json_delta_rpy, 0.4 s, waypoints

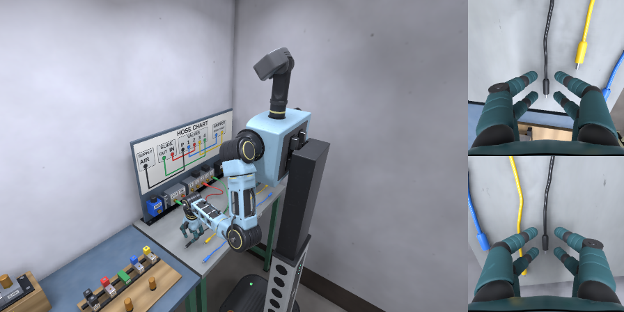R 291 -318 50, 9 2 -100, 100 -1 9, 24, tips 19 -20 131, 19 20 131, -19 20 131, -19 -20 131. L 295 248 50, 11 -4 -99, -99 -4 -11, 25, tips 19 20 131, 19 -21 131, -19 -21 131, -19 20 131. Base. Camera -306 810 892, 50 -74 -45, -82 -58 4

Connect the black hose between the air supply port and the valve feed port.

{"right": {"position": {"x": 3.7, "y": -0.4, "z": -35.5}, "rotation": {"roll": 1.1, "pitch": 5.4, "yaw": -0.5}, "thumb": {"thumb_x": 0.0, "thumb_y": 0.2, "thumb_z": 0.0}, "index": {"index_x": 0.0, "index_y": -0.1, "index_z": 0.1}, "middle": {"middle_x": 0.0, "middle_y": 0.6, "middle_z": 0.4}, "ring": {"ring_x": 0.0, "ring_y": 0.0, "ring_z": 0.1}}, "left": {"position": {"x": 5.5, "y": 0.2, "z": -35.3}, "rotation": {"roll": -0.1, "pitch": 5.9, "yaw": 1.5}, "thumb": {"thumb_x": 0.2, "thumb_y": 0.4, "thumb_z": 0.2}, "index": {"index_x": 0.0, "index_y": -0.5, "index_z": 0.2}, "ring": {"ring_x": 0.0, "ring_y": 0.0, "ring_z": 0.1}}, "base": {"forward": -0.2, "left": 0.0, "turn_left": 0.0}}
